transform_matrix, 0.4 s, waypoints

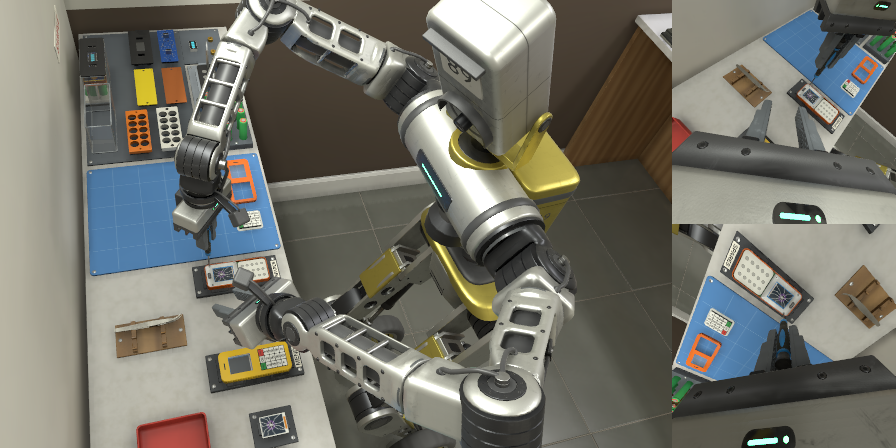R 466 -117 107, -1 0 -100, 70 71 0, 16. L 461 43 139, 37 -67 -64, -88 -48 0, 34. Base. Camera 572 534 1006, -30 -54 -78, -93 34 12
right matrix: -0.714 0.700 -0.006 0.466 0.700 0.714 0.000 -0.117 0.004 -0.005 -1.000 0.107; gripper: 0.016
left matrix: 0.311 -0.876 0.369 0.461 -0.564 -0.483 -0.670 0.043 0.765 0.000 -0.644 0.139; gripper: 0.034
base: 0.000 0.000 0.000

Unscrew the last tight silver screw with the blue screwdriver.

right matrix: -0.985 -0.174 -0.006 0.466 -0.174 0.985 0.002 -0.116 0.006 0.003 -1.000 0.104; gripper: 0.000
left matrix: 0.311 -0.876 0.369 0.461 -0.564 -0.483 -0.670 0.042 0.765 0.000 -0.644 0.139
